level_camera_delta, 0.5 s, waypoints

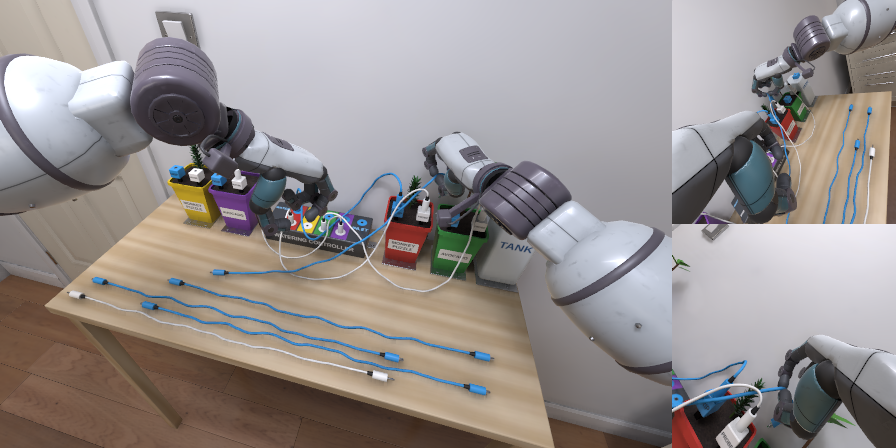R 229 349 575, 5 77 64, -20 -62 76, 0, tips 26 48 134, 34 66 136, 9 56 79. L -56 333 390, 0 100 0, -81 0 -58, 13, tips 24 -35 133, 26 -82 135, 9 -54 93. Base. Camera 578, 1 65 76, 100 -2 0

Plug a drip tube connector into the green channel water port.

R498453490500500500500t499512494i497489493m500500500 L500500500500500500499t500500500i500500501m500500500 B500500500
